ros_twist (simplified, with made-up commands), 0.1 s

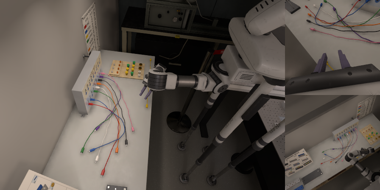R 635 -79 880, 43 57 -70, 81 -59 1, 37. Base. Camera 646 717 1760, 0 -67 -74, -99 -9 9

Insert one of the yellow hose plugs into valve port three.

twist: {linear: {x: -0.081, y: 0.049, z: -0.076}, angular: {x: -0.05, y: 0.02, z: 0.04}}
gripper: {position: 0.037}
cmd_vel: {linear: {x: 0.000, y: 0.000}, angular: {z: 0.00}}
